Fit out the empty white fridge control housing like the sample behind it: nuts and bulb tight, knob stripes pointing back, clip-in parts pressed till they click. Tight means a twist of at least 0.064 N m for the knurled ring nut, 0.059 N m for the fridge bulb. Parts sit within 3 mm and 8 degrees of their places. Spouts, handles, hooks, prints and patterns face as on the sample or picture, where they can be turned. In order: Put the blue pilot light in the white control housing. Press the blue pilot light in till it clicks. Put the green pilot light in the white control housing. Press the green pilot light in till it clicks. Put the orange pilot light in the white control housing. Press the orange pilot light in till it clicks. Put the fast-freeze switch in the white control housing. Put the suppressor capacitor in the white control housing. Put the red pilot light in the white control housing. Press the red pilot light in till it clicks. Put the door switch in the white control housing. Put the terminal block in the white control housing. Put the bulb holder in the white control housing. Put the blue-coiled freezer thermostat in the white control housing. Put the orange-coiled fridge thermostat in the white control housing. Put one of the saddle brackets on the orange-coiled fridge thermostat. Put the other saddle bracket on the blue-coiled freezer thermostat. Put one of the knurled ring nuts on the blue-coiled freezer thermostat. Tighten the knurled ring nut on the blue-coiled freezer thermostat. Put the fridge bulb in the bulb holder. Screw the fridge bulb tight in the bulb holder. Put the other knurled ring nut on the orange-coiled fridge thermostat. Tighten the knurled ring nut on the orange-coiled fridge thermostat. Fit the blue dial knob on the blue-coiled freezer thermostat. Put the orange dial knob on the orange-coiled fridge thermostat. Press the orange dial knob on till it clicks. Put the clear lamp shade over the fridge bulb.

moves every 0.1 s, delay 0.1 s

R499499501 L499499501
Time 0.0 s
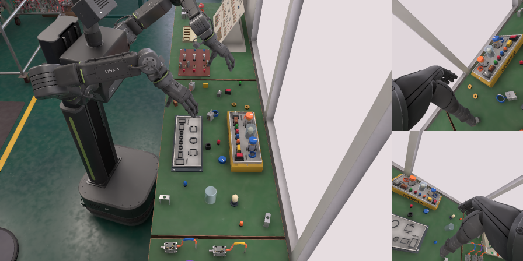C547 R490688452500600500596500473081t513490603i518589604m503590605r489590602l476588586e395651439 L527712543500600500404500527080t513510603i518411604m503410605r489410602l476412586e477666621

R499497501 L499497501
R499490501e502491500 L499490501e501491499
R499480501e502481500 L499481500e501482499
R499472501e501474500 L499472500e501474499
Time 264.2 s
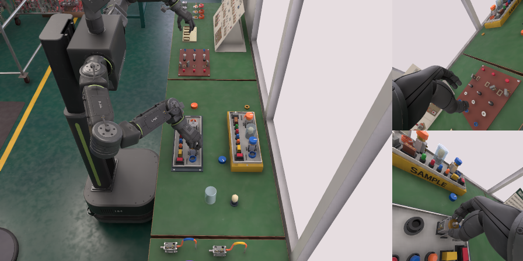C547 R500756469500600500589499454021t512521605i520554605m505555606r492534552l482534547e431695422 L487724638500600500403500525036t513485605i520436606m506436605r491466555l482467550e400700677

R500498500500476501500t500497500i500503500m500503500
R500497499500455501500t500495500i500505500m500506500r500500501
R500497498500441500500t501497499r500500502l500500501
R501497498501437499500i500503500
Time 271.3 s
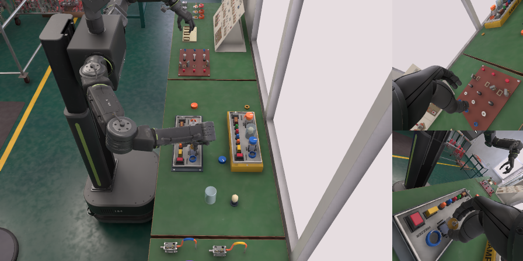C547 R500756469500600500467500594024t513521604i520557605m505558605r492534555l482533550e442695427 L487724638500600500403500525036t513485605i520436606m506436605r491466555l482467550e400700677

R499499501500526500500t500499500i500495500m500496500
R499499501500547500500i499500500m500496500
R499498501500559500500i499501500m500496500
R499498500501561499500m500496500
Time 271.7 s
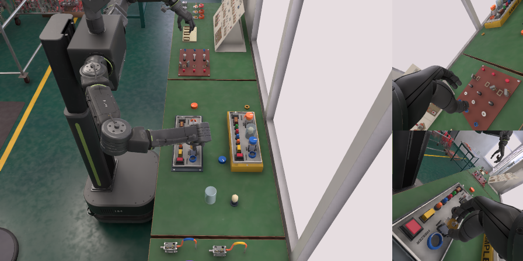C547 R500756469500600499494501600021t512520605i520554606m505554605r492534555l482533550e436695424 L487724638500600500403500525036t513485605i520436606m506436605r491466555l482467550e400700677

R499498501501557499500t501504499i500497499m500499499
R500498501501552499500t501505499i500496499r500500499l500500499
R500498501501549499500r500500498l500500498
R500498500501547499500
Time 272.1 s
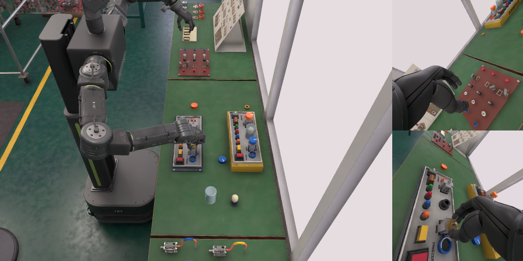C547 R500756469499600499561501580020t512521604i520553605m506553605r492534555l482533550e423694420 L487724638500600500403500525036t513485605i520436606m506436605r491466555l482467550e400700677

R500499500501545499500r500500498l500501498
R500498500500544499500
R500498500500546499500
R500498500500549499500e517500502
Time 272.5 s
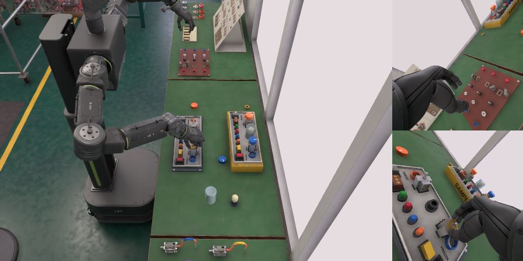C547 R500756469499600500594501535020t512521604i520553605m506553605r492534552l482534547e419694419 L487724638500600500403500525036t513485605i520436606m506436605r491466555l482467550e400700677

R499500500500556499500
R498501500499558499500
R498501500499543499500
R499500500
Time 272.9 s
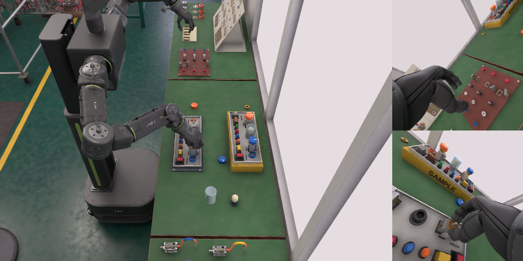C547 R500756469500600501596501471019t512521604i520553605m506553605r492534552l482534547e427695421 L487724638500600500403500525036t513485605i520436606m506436605r491466555l482467550e400700677

R499500500499507500500
hold
hold
Rt502503500m500499500
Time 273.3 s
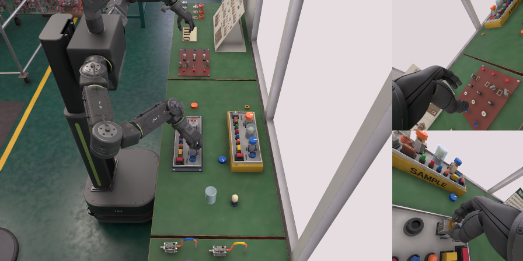C547 R500756469501600500588500453019t511521604i520553605m506553605r492534552l482534547e431696422 L487724638500600500403500525036t513485605i520436606m506436605r491466555l482467550e400700677

R499500500500499500500t501501500i500499500
Rt500499500i500501500m500501500
R499500500500495500500t500499500i500502500m500502500
R499499500500476501500t500498500i500502500m500503500
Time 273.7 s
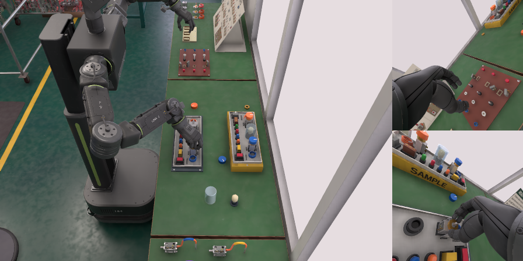C547 R500756469500600500589500454021t511520604i520554605m506554605r492534552l482534547e431696422 L487724638500600500403500525036t513485605i520436606m506436605r491466555l482467550e400700677

R500498500500455501500t500497500i500503500m500503500
R500496499500441500500t500497500i500503500m500503500
R501496498501437499500t501499500i500505500m500504500r500500501l500500501
R501496499501438498500r500500502
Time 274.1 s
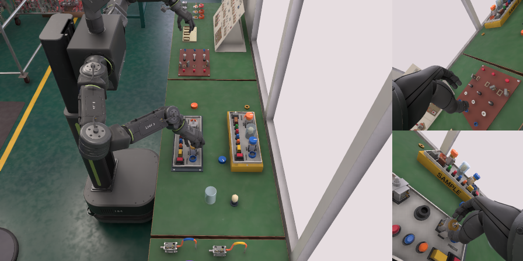C547 R500756469498600499600502506027t511518604i520557605m506558605r492534552l482534547e423695420 L487724638500600500403500525036t513485605i520436606m506436605r491466555l482467550e400700677

R502497500501439498500
R501498501501439498500r500500502l500500501
R500498502501437499500l501499502e525499504
R498499501502435499500
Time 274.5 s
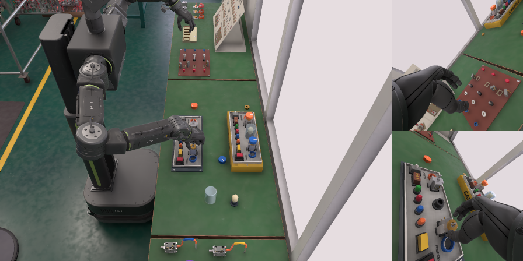C547 R500756469499600499569502573030t512518604i520560605m506560605r492534555l482534548e421694420 L487724638500600500403500525036t513485605i520436606m506436605r491466555l482467550e400700677

R498499500501434500500
R498501499501433500500e548502516
R499502499501436500500
R499501499501455500500
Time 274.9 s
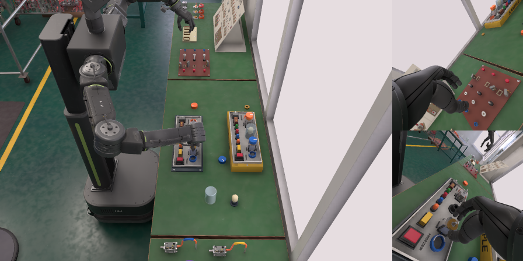C547 R500756469500600500495500600030t512518604i520560605m506560605r492534555l482533550e434695423 L487724638500600500403500525036t513485605i520436606m506436605r491466555l482467550e400700677

hold
hold
hold
hold
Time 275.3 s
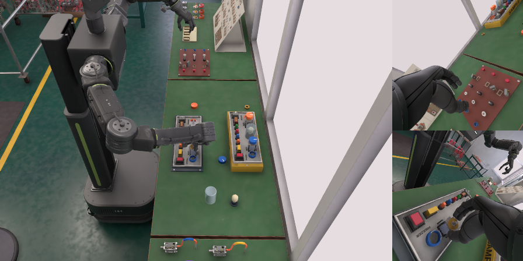C547 R500756469500600501466499594030t512518604i520560605m506560605r492534555l482533550e442695427 L487724638500600500403500525036t513485605i520436606m506436605r491466555l482467550e400700677

Rt501502500i500497500m500498500
Rt501504500i500495500m500496500
R499500500500502500500t500504500i500495500
R499499500500508500500t500504500i500495500m500496500
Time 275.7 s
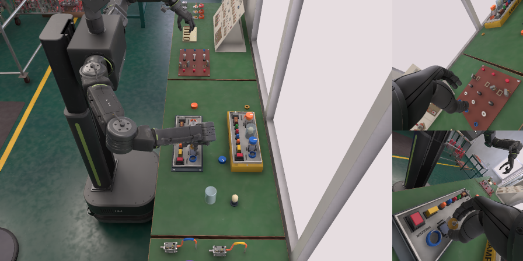C547 R500756469500600500466500594025t513520604i520557605m506558605r492534555l482533550e442695427 L487724638500600500403500525036t513485605i520436606m506436605r491466555l482467550e400700677

R499499500499527500500t500503500i500495500m500496500
R499498501499547500500t500503500i499500500m500496500
R499498501500559500500t500499500m500496500
R499498501501561499500t501503499i499497499m499500500
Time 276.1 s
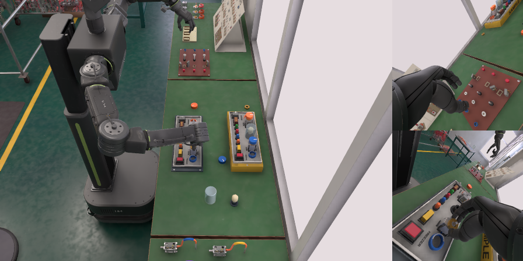C547 R500756469499600499503501600020t512522604i520555606m506554605r492534555l482533550e436695424 L487724638500600500403500525036t513485605i520436606m506436605r491466555l482467550e400700677

R499498501501557499500t501504499i500495499r500500499l500500499
R499498501501552499500t501505499r500500498l500500498
R500498501501549499500m500499499
R500498500501547499500i500497500r500500498
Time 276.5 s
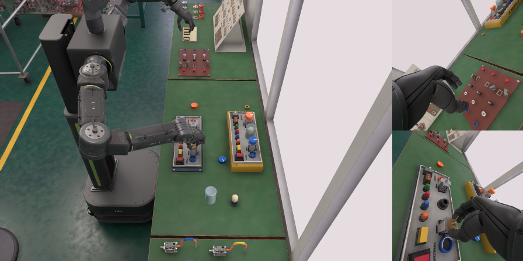C547 R500756469499600499566502575020t512522604i520554605m505554605r492534554l482533548e423694420 L487724638500600500403500525036t513485605i520436606m506436605r491466555l482467550e400700677

R500498500501545499500l500501499
R500498500500545499500r499501499
R500499500500546499500
R500499500500549499500e517500502
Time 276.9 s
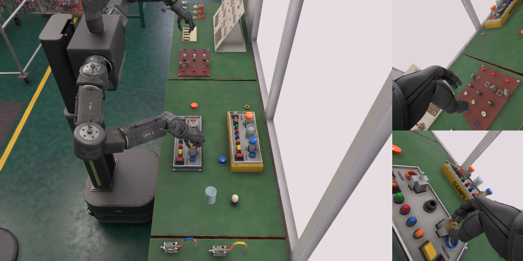C547 R500756469499600500596501528019t512522604i521554606m505553604r492534552l482534547e419694419 L487724638500600500403500525036t513485605i520436606m506436605r491466555l482467550e400700677

R499500500500555499500
R498501500500558499500e540500510
R498501500500543499500
R499500500499523499500t503504500r500500499
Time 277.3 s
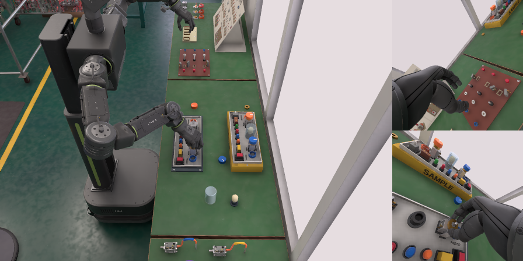C547 R500756469500600501593501464019t511522604i521553606m505554604r491534552l482534547e427695421 L487724638500600500403500525036t513485605i520436606m506436605r491466555l482467550e400700677

hold
hold
hold
Rt502503499i499498499
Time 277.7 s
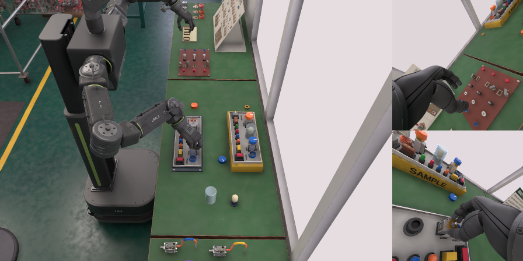C547 R500756469501600500588499453019t512522605i521554606m505554604r491534552l482534547e431694422 L487724638500600500403500525036t513485605i520436606m506436605r491466555l482467550e400700677

R499500500500499501500t501501500i500499500
R499500500500498500500t500499500i500501500m500501500
R499500500500494500500t500498500i500501500m500502500
R500499500500476500500t500498500i500502500m500503500
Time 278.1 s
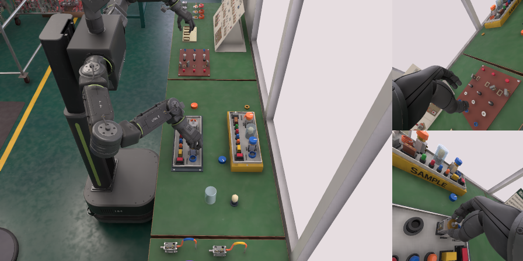C547 R500756469500600500589500454021t512521605i521554606m505554604r491534552l482534547e431694422 L487724638500600500403500525036t513485605i520436606m506436605r491466555l482467550e400700677

R500498500500455501500t500497500i500503500m500503500
R500497499500442500500t500496500i500506500m500505500r500500501
R500496498500438499500t501498500i500506500r500500502l500500501
R501497499501438498500m500503501
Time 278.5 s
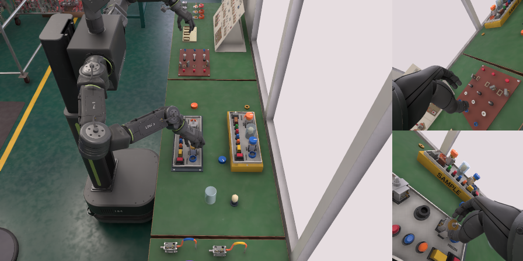C547 R500756469498600499600502506028t512518605i520559606m505559604r491534552l482534547e423694420 L487724638500600500403500525036t513485605i520436606m506436605r491466555l482467550e400700677

R502497500501439499500i500501499r500500502l500500501
R501498501501439499500r500500502l500500501
R500498502501437499500l500500501
R498499501502435499500e535499507
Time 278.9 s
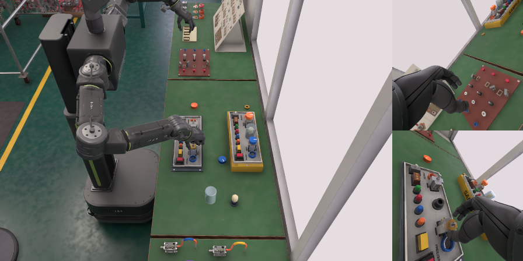C547 R500755469499600498569502573031t513517605i520561605m505561605r491534554l482534548e421694420 L487724638500600500403500525036t513485605i520436606m506436605r491466555l482467550e400700677

R498499501502433499500
R498500499501433500500
R498501499501436500500
R499501499501456501500
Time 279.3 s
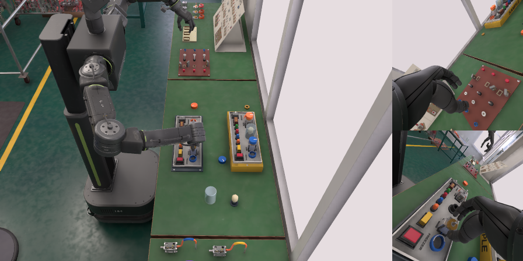C547 R500756469500600500495500600031t513517605i520561605m505561605r491534555l482534549e434694423 L487724638500600500403500525036t513485605i520436606m506436605r491466555l482467550e400700677

R499501500500477501500
hold
hold
hold
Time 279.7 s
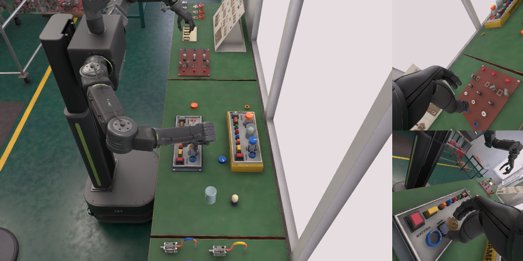C547 R500756469500600500466499594031t513517605i520561605m505561605r491534555l482534549e442695427 L487724638500600500403500525036t513485605i520436606m506436605r491466555l482467550e400700677

hold
hold
R499499499500501500500t500505500i500496500m500495500l501499501
hold
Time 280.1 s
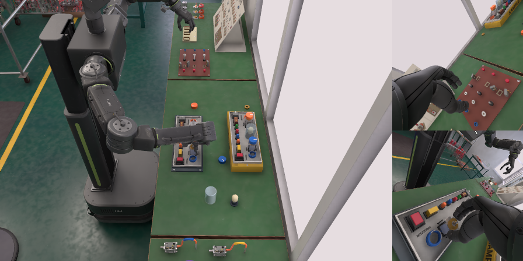C547 R500756469499600500466500594030t513517605i520561605m505560605r491534555l482534549e443695427 L487724638500600500403500525036t513485605i520436606m506436605r491466555l482467550e400700677

R499499500500503499500t500505500i500496500m500495500
R499500500500508499500t500505500i499496500m500495500
R499499501500527500500t500504500i500496500m500495500
R499499501500547500500t500499500i500496500m500499500e465494484
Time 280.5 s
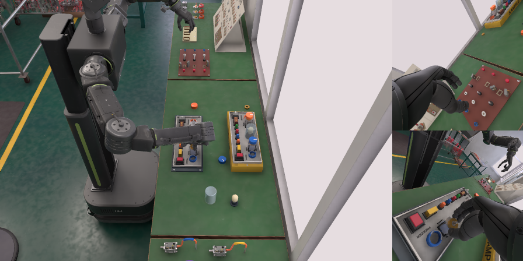C547 R500756469500600500472500596020t513523605i520556605m505555606r491534555l482533550e441695427 L487724638500600500403500525036t513485605i520436606m506436605r491466555l482467550e400700677

R499498501500559500500t500504499i500499500m500498499
R499498501501561499500i499500500r500500498l500500499
R499498501501556499500t501507499i499499500m500497499l500500498
R499498501501552499500r500500497
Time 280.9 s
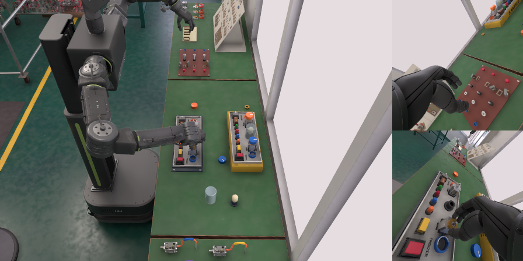C547 R500756469499600499540501592019t512523605i520555606m505554606r491534554l482533549e428693421 L487724638500600500403500525036t513485605i520436606m506436605r491466555l482467550e400700677

R500498501501548499500i500498499l500500498
R500498501501547499500t501505499
R500499500501546499500
R500499500501545499500
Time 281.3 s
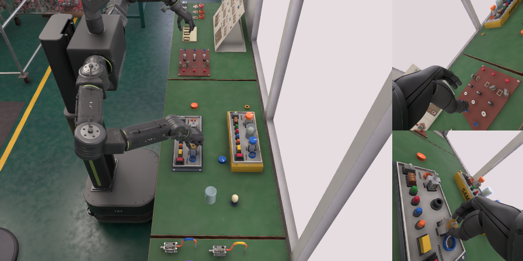C547 R500756469499600499585501553018t512523605i520555605m505554606r492534552l482533547e419694419 L487724638500600500403500525036t513485605i520436606m506436605r491466555l482467550e400700677

R500499499500546499500
R501499499500549499500
R500500500500555500500
R499501500500558499500e540500509
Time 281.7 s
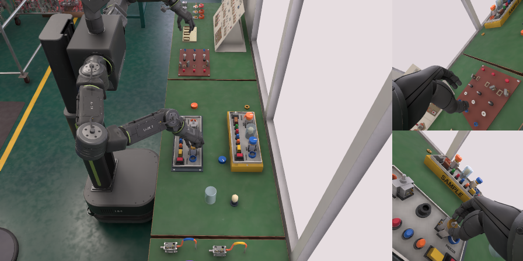C547 R500756469499600500600501498018t512523605i520554605m505553606r492534552l482533547e420694420 L487724638500600500403500525036t513485605i520436606m506436605r491466555l482467550e400700677

R498500500499543499500
R499500500499523499500
hold
hold
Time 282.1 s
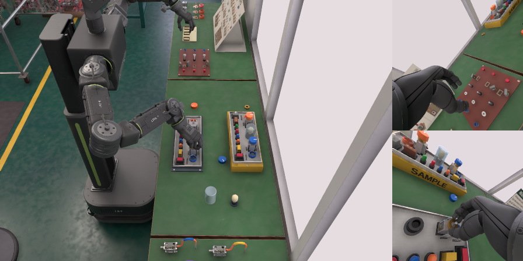C547 R500756469501600501589499454018t512523605i520554605m505554606r492534552l482533547e431694422 L487724638500600500403500525036t513485605i520436606m506436605r491466555l482467550e400700677

Rt503505499
Rt502504499m500498499
Rt500501500i500499500m500499500
R499500500500499501500t499499500i500501500m500501500
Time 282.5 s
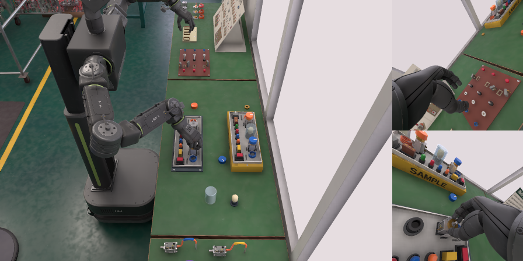C547 R500756469501600500588500453018t512523605i520554605m505554605r492534552l482533547e431694422 L487724638500600500403500525036t513485605i520436606m506436605r491466555l482467550e400700677

Rt500499500i500502500m500502500
R499500500500495500500t500498500i500503500m500502500
R500499499500476500500t500497500i500503500m500503500
R500497499500455500500t500495500i500505500m500506500r500500501
